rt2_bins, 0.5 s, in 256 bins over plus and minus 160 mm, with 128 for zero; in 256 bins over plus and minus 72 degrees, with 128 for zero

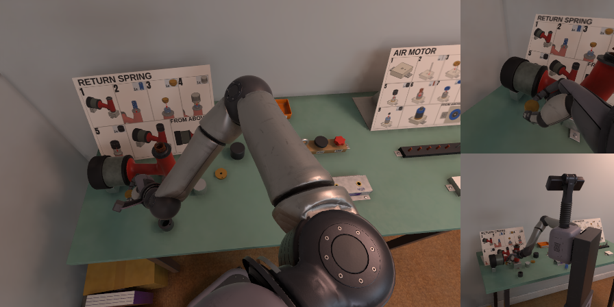R 492 29 101, 33 60 -73, 88 -48 0, 13, tips 13 22 105, 13 56 105, 6 38 52, -8 36 47. Base. Head -37 57. Camera 107 -44 714, 44 -33 -84, -60 -80 0

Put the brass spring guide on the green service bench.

0 128 138 82 129 128 128 255 128 128 128 128 128 128 128 128 128 128 128 128 128 128 128 128 128
